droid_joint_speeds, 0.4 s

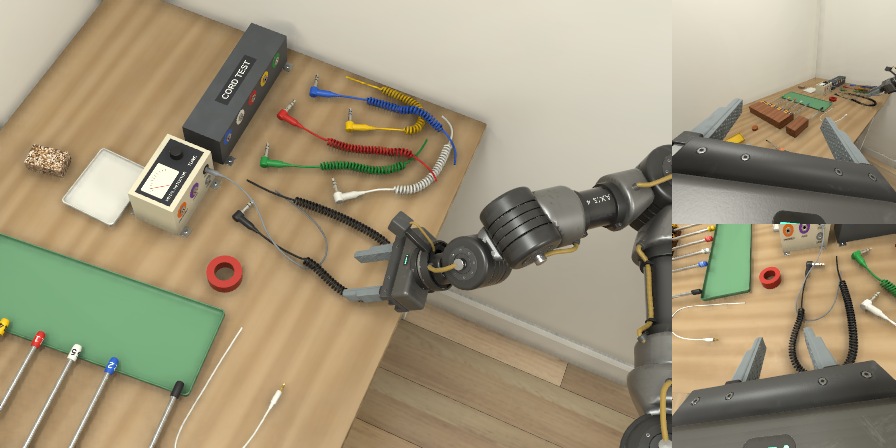R joints 65 84 -54 133 -62 -27 -54, 500 -443 872, 74 5 -67, 7 -100 0, 54. L joints 36 65 10 127 -55 8 -99, 504 321 1104, 69 -72 -7, -70 -64 -30, 110. Torso joints 558. Base. Camera 386 97 2025, 13 -46 -88, -94 -33 3

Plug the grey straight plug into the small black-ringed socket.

[0.17, -0.07, 0.12, -0.02, -0.28, 0.14, 0.12, 0.46, 0.00, 0.00, 0.00, 0.00, 0.00, 0.00, 0.00, 0.00, 0.000, 0.000, 0.000, 0.000]
